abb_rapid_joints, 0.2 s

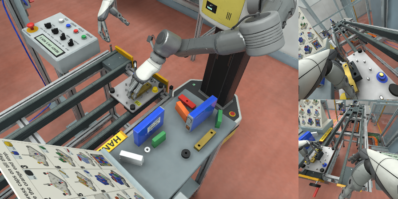R joints 44 65 -22 105 -96 82 -127, 564 -229 172, -26 46 -85, 96 -1 -30, 104, tips 9 -10 133, 25 112 135, 7 113 135, -11 113 131. L joints 99 43 -112 118 43 -60 125, 636 25 60, 1 -13 -99, -100 -8 0, 104, tips 9 12 132, 26 -107 137, 7 -122 131, -11 -112 132. Torso joints 700. Base. Camera 1049 573 815, -41 -48 -78, -77 64 0
T_ROB_R: MoveAbsJ [43.9,65.0,-21.8,104.8,-96.4,82.5,-127.1], vmax, fine, tool0;
T_ROB_R: g_MoveTo 103.7;
T_ROB_R: Set_thumb [8.8,-9.9,133.1];
T_ROB_R: Set_index [24.9,112.2,134.9];
T_ROB_R: Set_middle [6.5,112.7,135.3];
T_ROB_R: Set_ring [-11.4,113.1,131.3];
T_ROB_L: MoveAbsJ [98.6,42.9,-111.8,117.8,42.7,-59.6,124.5], vmax, fine, tool0;
T_ROB_L: g_MoveTo 103.7;
T_ROB_L: Set_thumb [8.6,11.8,132.0];
T_ROB_L: Set_index [25.6,-107.1,136.5];
T_ROB_L: Set_middle [7.1,-122.1,130.7];
T_ROB_L: Set_ring [-11.0,-111.7,131.9];
Set_torso [699.8];
Set_base [0.0,0.0,0.0];

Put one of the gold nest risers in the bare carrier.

T_ROB_R: MoveAbsJ [44.0,65.1,-21.7,104.9,-96.4,82.5,-127.0], vmax, fine, tool0;
T_ROB_L: MoveAbsJ [103.2,46.0,-112.2,120.6,47.0,-59.1,122.4], vmax, fine, tool0;
T_ROB_L: Set_thumb [7.6,15.8,130.0];
T_ROB_L: Set_index [24.2,-120.1,132.1];
T_ROB_L: Set_middle [7.1,-122.7,130.4];
T_ROB_L: Set_ring [-10.5,-121.0,128.1];
